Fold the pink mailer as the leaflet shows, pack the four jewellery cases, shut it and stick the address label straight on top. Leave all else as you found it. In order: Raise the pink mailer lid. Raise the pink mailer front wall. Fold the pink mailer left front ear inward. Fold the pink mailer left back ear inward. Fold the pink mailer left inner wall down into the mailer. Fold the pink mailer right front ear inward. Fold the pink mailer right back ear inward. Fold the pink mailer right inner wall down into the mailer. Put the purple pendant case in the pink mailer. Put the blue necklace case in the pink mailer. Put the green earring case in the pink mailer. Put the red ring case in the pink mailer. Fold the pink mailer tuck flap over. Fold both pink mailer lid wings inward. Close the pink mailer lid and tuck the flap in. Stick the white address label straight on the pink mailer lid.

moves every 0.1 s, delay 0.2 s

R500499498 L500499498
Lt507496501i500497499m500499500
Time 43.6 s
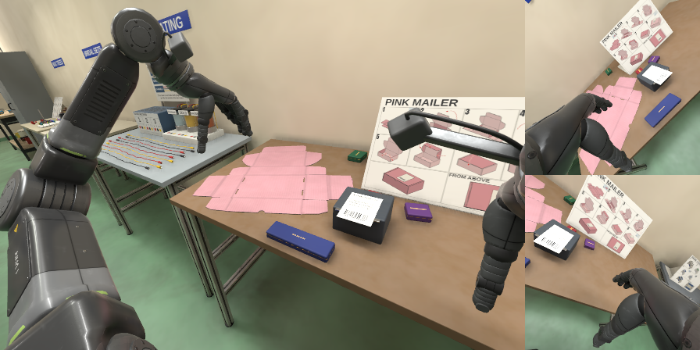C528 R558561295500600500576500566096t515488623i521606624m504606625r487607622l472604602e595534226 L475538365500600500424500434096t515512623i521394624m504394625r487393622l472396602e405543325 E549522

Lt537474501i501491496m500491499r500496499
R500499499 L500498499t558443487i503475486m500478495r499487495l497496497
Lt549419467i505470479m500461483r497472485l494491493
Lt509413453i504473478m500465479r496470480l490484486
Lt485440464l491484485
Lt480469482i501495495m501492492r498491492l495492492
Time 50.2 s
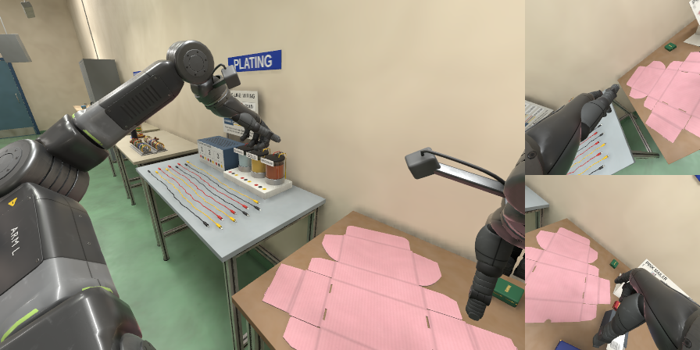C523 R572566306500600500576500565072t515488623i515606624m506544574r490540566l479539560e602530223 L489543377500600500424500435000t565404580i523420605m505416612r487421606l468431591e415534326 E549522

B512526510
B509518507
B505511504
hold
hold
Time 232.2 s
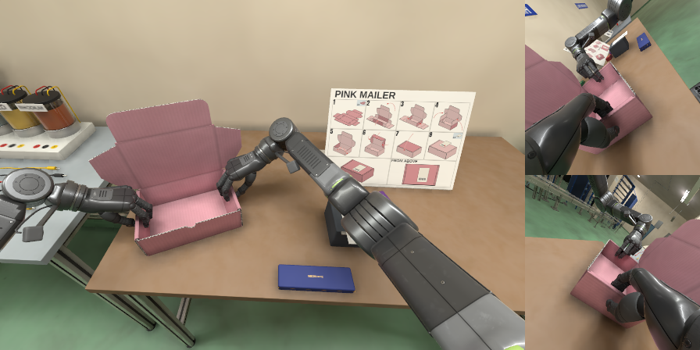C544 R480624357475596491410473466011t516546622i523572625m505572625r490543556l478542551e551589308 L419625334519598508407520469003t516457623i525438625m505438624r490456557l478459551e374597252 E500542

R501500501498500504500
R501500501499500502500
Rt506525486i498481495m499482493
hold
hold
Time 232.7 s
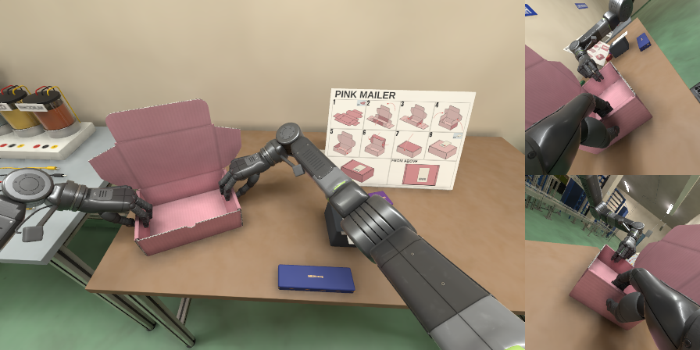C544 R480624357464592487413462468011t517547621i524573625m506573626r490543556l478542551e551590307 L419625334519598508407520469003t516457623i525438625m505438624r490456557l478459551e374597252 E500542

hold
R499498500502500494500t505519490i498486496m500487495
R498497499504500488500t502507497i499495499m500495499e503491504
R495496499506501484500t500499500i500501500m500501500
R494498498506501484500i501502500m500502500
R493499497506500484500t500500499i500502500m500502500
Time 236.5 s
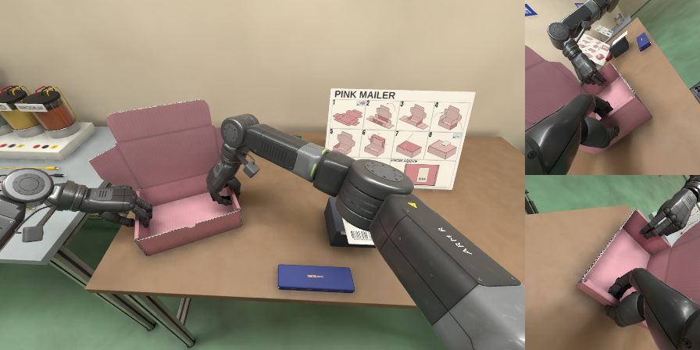C544 R477627356526596515410529467005t515537623i522557624m505557622r490542559l479540554e544572312 L419625334518598508407520469003t516457623i525438625m505439624r490456557l478459551e374596252 E500542

R499501500501500499500
R499501500
hold
hold
R499503500
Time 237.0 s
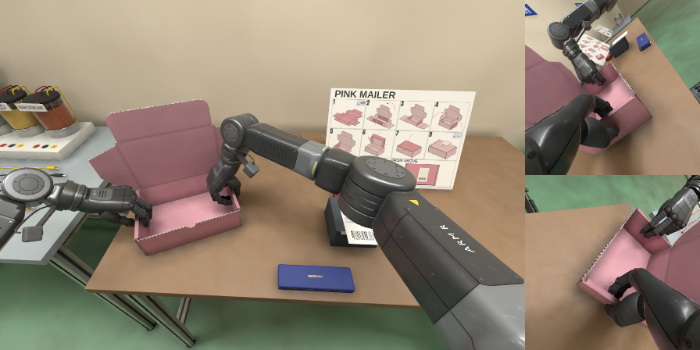C544 R477627356526595515410530467005t515538623i523558624m506558622r490543557l478541552e545571313 L419625334518598508407520469003t516457623i525438625m505439624r490456557l478459551e374596252 E500542

R500505500500500499500
R500508500501500498500
R500511500501499497500
R500513500501499496500m500494499r500500499l500501499
R500515500t505532483i498487495m500490496
R500517500500500496500
R501518500500500496500
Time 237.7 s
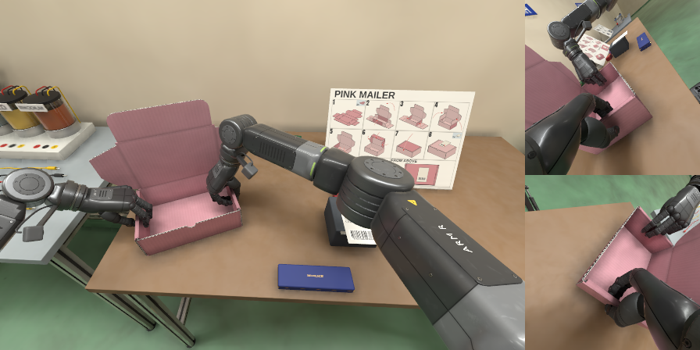C544 R477627357528595517411532468005t515538623i523557623m506558621r490543557l478541552e544571313 L419625334518598508407520469003t516457623i525438625m505438624r490456557l478459551e374597252 E500542

R502517501
hold
hold
R502512501500500499500t504527488i499493497m499494498
R502508501t501510497i500497499m500498499
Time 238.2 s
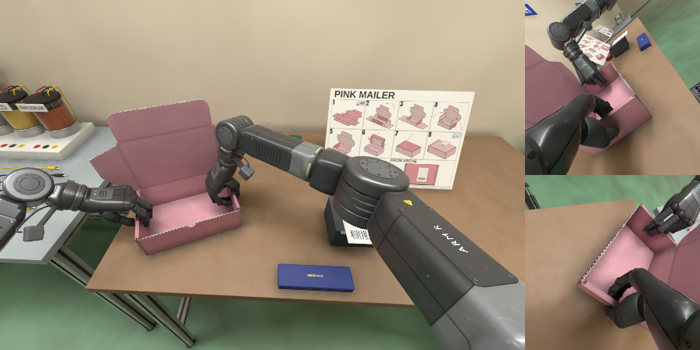C544 R477628357530594517412534468005t515536623i522555622m506556621r490543556l478542551e542571313 L419625335518598508407520469003t516457623i525438625m505438624r490456557l478459551e374597253 E500542

R502504501499500500500t500499500i500501500m500501500
R501500501499500501500t500499500m500502500
R501496501498500502500t500499500i500502501m500503501e504495500
R500492500498500504500t500499500i500502501m500503501e505492502
R500489501496500508500t500493500i500507501m501507501r500499501l500499501e509492502
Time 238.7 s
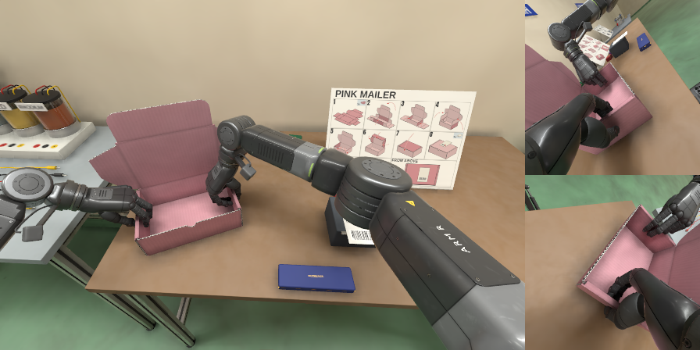C544 R477628356529594516411533468009t514533624i522556622m506557621r490543556l478542551e544571312 L419625334519598508407520469003t516457623i525438625m505438624r490456557l478459551e374597252 E500542

R501489501494500512500t501490500i501512501m500509502r500500503
R503488503492500515500i501510502m500507503r500499504l501498505
R505491503490500516500t500497501m500505503r500498507l501499504
R507495503490500517500m500503502l501499506
R508498503491500518500r500499505
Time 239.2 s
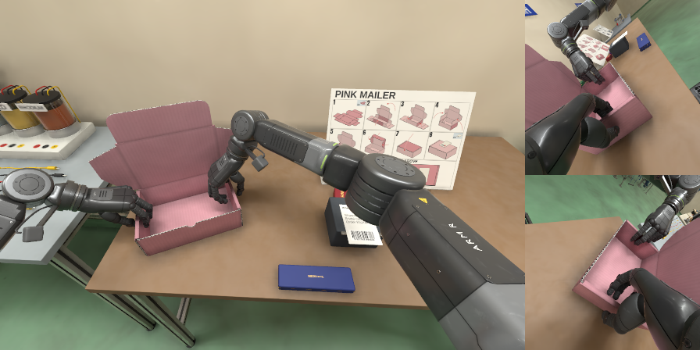C544 R477623356512599507407513465029t515523624i523568625m507567624r490542560l478540554e548570313 L419625334519598508407520469003t516457623i525438625m505439624r490456557l478459551e374597252 E500542

R509501504493500517500i500501500l500499503
R508502504494500515500
R505505502496500509500l500500501
R502507501498500504500
R501509500
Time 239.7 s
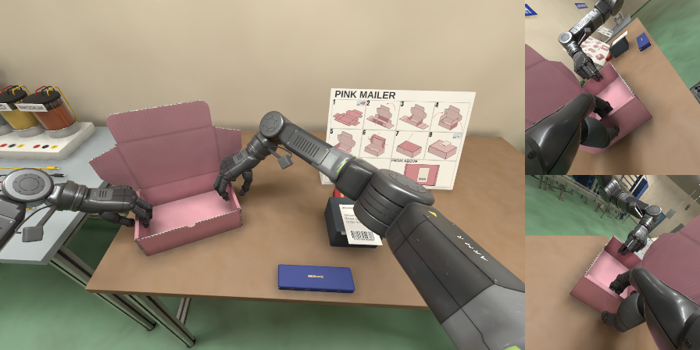C544 R479623357484599494408483466031t515524625i524570625m507569625r490540566l479539559e554578312 L419625334518598508407520469003t516457623i525438625m505439624r490456557l478459551e374597252 E500542

R501510501
R502513501
R502517501
R503520501r500499502
R504522501
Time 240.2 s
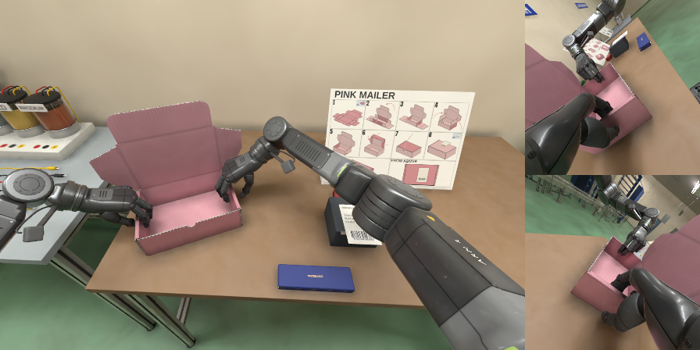C544 R479625358481598494408480465031t515524625i524570625m507569625r490541565l479539559e554580311 L419625334518598508407520469003t516456623i525438625m505438624r490456557l478459551e374597252 E500542

R505522501r499500503
R505522501
R505522501r500500504
Rr500498505
Rr500498506
